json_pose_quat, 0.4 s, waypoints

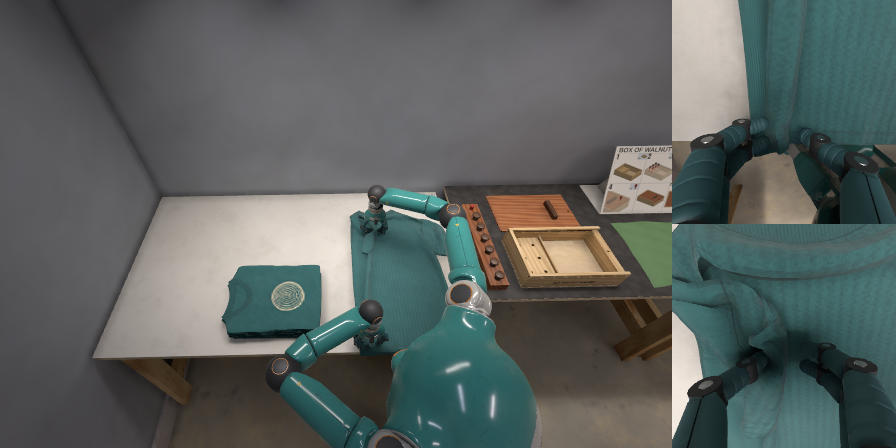R 533 -513 27, -2 -2 -100, -81 -58 3, 34, tips 0 -26 146, 12 25 147, -12 25 147. L 287 -76 26, -5 -3 -100, -81 -58 6, 31, tips 0 25 146, 12 -24 146, -12 -23 146. Base. Camera 117 369 1201, 37 -53 -76, -82 -57 -1
{"right": {"position": [0.533, -0.513, 0.027], "rotation": [0.014, 0.890, -0.456, -0.003], "gripper": 0.034, "thumb": [0.000, -0.026, 0.146], "index": [0.012, 0.025, 0.147], "middle": [-0.012, 0.025, 0.147]}, "left": {"position": [0.287, -0.076, 0.026], "rotation": [0.026, 0.890, -0.456, -0.016], "gripper": 0.031, "thumb": [0.000, 0.025, 0.146], "index": [0.012, -0.024, 0.146], "middle": [-0.012, -0.023, 0.146]}, "base": [0.000, 0.000, 0.000]}

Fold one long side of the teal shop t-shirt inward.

{"right": {"position": [0.530, -0.515, 0.027], "rotation": [0.019, 0.890, -0.456, -0.005], "gripper": 0.032, "middle": [-0.012, 0.024, 0.147]}, "left": {"position": [0.285, -0.078, 0.026], "rotation": [0.029, 0.890, -0.455, -0.016], "gripper": 0.030, "thumb": [0.000, 0.024, 0.146]}}
